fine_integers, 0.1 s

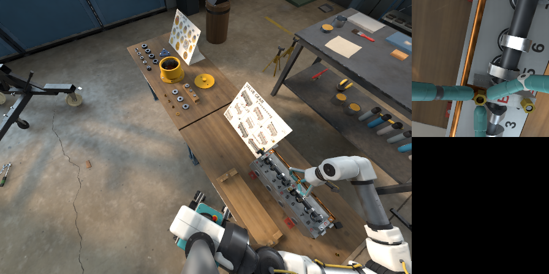R 435 -333 173, -1 0 -100, -68 73 0, 18, tips 0 -15 167, 13 8 167, -14 8 167. Base. Camera 93 18 1011, 39 21 -90, 46 -89 -1
43524,-33285,17312,11496,-29156,-21,1787,0,-1513,16652,1317,752,16678,-1362,783,16716,0,0,0

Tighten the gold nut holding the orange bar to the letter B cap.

43504,-33301,17305,20366,-23822,-3,1945,0,-1558,16649,1390,785,16675,-1370,794,16708,5,-15,0
